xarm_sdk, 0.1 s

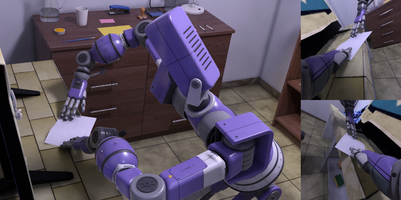R 391 -483 780, 6 7 -100, 61 79 9, 30, tips 56 104 75, 27 143 97, 4 154 102, -18 145 98. L 447 -169 783, -5 -11 -99, -43 90 -8, 30, tips 55 -104 75, 27 -143 97, 4 -153 102, -18 -145 97. Camera 781 931 1766, -39 -76 -53, -91 41 9
right.set_servo_cartesian([391.3, -483.0, 779.9, 175.0, 0.3, 142.4])
right.set_gripper_position(265)
right.move_thumb(55.9, 103.6, 74.8)
right.move_index(26.6, 143.3, 96.7)
right.move_middle(3.7, 153.7, 101.6)
right.move_ring(-17.5, 144.8, 97.7)
left.set_servo_cartesian([447.1, -168.6, 783.1, -175.5, -5.0, -154.8])
left.set_gripper_position(265)
left.move_thumb(55.4, -103.6, 74.6)
left.move_index(26.5, -143.4, 96.7)
left.move_middle(3.8, -153.5, 102.4)
left.move_ring(-17.8, -145.2, 97.4)

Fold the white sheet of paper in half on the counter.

right.set_servo_cartesian([349.0, -465.0, 778.9, 175.1, 0.1, 137.7])
right.set_gripper_position(252)
right.move_thumb(55.7, 103.7, 74.7)
right.move_index(26.5, 143.4, 96.6)
right.move_middle(4.6, 150.9, 104.5)
right.move_ring(-17.2, 144.7, 96.9)
left.set_servo_cartesian([443.7, -168.7, 782.0, -175.9, -5.1, -154.9])
left.set_gripper_position(254)
left.move_thumb(55.1, -103.7, 74.6)
left.move_index(26.4, -142.9, 97.2)
left.move_middle(4.7, -153.0, 102.2)
left.move_ring(-17.9, -144.6, 97.0)
